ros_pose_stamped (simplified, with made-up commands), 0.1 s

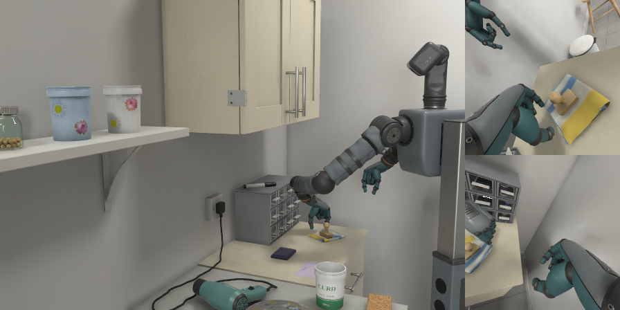R 380 26 173, -3 17 -98, 99 17 0, 20, tips 15 23 124, 15 71 126, 6 43 75, -10 40 66, -21 39 60. L 404 248 39, 21 -4 -98, -3 100 -4, 30, tips 15 -15 124, 15 -76 125, 6 -43 74, -10 -41 66, -21 -39 60. Camera -1285 1165 621, 94 -30 -15, -31 -95 -1
right_pose: {position: {x: 0.3796, y: 0.0259, z: 0.1733}, orientation: {x: -0.642, y: -0.761, z: -0.057, w: 0.068}}
right_gripper: {position: 0.0196}
right_thumb: {thumb_x: 0.0151, thumb_y: 0.0228, thumb_z: 0.1242}
right_index: {index_x: 0.0149, index_y: 0.0713, index_z: 0.1256}
right_middle: {middle_x: 0.0063, middle_y: 0.0434, middle_z: 0.0746}
right_ring: {ring_x: -0.0102, ring_y: 0.0402, ring_z: 0.0663}
right_little: {little_x: -0.0214, little_y: 0.0387, little_z: 0.0599}
left_pose: {position: {x: 0.4039, y: 0.2480, z: 0.0391}, orientation: {x: -0.016, y: 0.994, z: -0.019, w: 0.103}}
left_gripper: {position: 0.0298}
left_thumb: {thumb_x: 0.0149, thumb_y: -0.0150, thumb_z: 0.1244}
left_index: {index_x: 0.0153, index_y: -0.0763, index_z: 0.1255}
left_middle: {middle_x: 0.0063, middle_y: -0.0434, middle_z: 0.0744}
left_ring: {ring_x: -0.0097, ring_y: -0.0407, ring_z: 0.0660}
left_little: {little_x: -0.0209, little_y: -0.0392, little_z: 0.0597}

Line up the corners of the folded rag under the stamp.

right_pose: {position: {x: 0.3797, y: 0.0258, z: 0.1732}, orientation: {x: -0.642, y: -0.761, z: -0.057, w: 0.068}}
right_gripper: {position: 0.0195}
right_thumb: {thumb_x: 0.0153, thumb_y: 0.0226, thumb_z: 0.1242}
right_index: {index_x: 0.0147, index_y: 0.0711, index_z: 0.1248}
right_middle: {middle_x: 0.0063, middle_y: 0.0435, middle_z: 0.0748}
right_ring: {ring_x: -0.0102, ring_y: 0.0402, ring_z: 0.0664}
right_little: {little_x: -0.0211, little_y: 0.0393, little_z: 0.0592}
left_pose: {position: {x: 0.4037, y: 0.2492, z: 0.0313}, orientation: {x: -0.019, y: 0.994, z: -0.022, w: 0.106}}
left_gripper: {position: 0.0261}
left_thumb: {thumb_x: 0.0150, thumb_y: -0.0172, thumb_z: 0.1243}
left_index: {index_x: 0.0154, index_y: -0.0757, index_z: 0.1255}
left_middle: {middle_x: 0.0063, middle_y: -0.0439, middle_z: 0.0734}
left_ring: {ring_x: -0.0097, ring_y: -0.0399, ring_z: 0.0654}
left_little: {little_x: -0.0212, little_y: -0.0386, little_z: 0.0592}
